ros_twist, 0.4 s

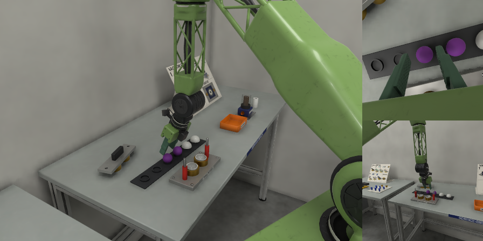R 768 3 62, 39 15 -91, 37 -93 0, 49. Camera -52 465 611, 77 -49 -41, -54 -84 0

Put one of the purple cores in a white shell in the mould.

twist: {linear: {x: 0.007, y: 0.006, z: -0.038}, angular: {x: 0.00, y: 0.00, z: 0.00}}
gripper: {position: 0.049}
